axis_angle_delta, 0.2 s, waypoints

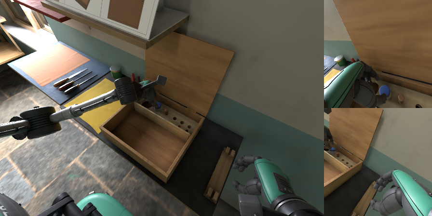R 472 -335 154, 10 28 -96, 97 17 15, 26, tips 15 26 124, 24 67 126, 7 67 125, -10 40 66, -21 39 59. L 600 29 88, 28 -28 -92, -75 -66 -3, 23, tips 16 -21 124, 15 -73 125, 7 -44 73, -10 -41 64, -22 -40 58. Base. Camera 262 -227 566, 52 34 -78, 57 -82 3

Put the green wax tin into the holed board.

right position: 0.0 0.1 0.0; gripper: 2.6; thumb: 0.0 0.0 0.0; index: 0.0 0.0 0.0; middle: 0.0 0.0 0.0; ring: 0.0 0.0 0.0; little: 0.0 0.0 0.0
left position: 0.7 4.9 1.0; rotation: 0.36 0.12 0.93 4.8; gripper: 2.2; thumb: 0.0 0.0 0.0; middle: 0.0 0.0 0.1; ring: 0.0 0.0 0.1; little: 0.0 0.0 0.0
base: 0.0 0.0 0.0
